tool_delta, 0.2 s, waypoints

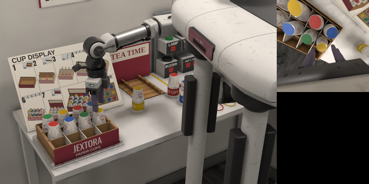R -159 731 1291, -1 100 0, 24 0 97, 54. Base. Camera 869, -1 47 88, 100 1 0

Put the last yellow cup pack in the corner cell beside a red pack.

R486530465500500500510 B500500500
